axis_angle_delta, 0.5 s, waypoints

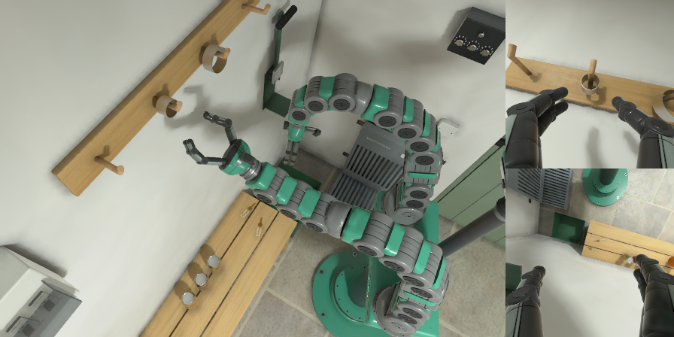R 559 -214 701, 0 0 -100, 0 100 0, 126, tips 0 -75 146, 12 74 147, -12 74 147. L 781 77 1131, 79 -12 60, -28 -94 18, 63, tips 0 41 145, 12 -39 147, -12 -40 147. Camera 553 539 1864, 10 -47 -88, -97 -23 2

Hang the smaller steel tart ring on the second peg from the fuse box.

right position: 0.0 0.0 0.0; rotation: -0.83 -0.55 -0.11 0.1
left position: -5.2 0.8 -3.8; rotation: 0.58 0.56 -0.59 0.1; gripper: 7.3; thumb: 0.0 0.5 0.0; index: 0.0 -0.5 0.0; middle: 0.0 -0.5 0.0
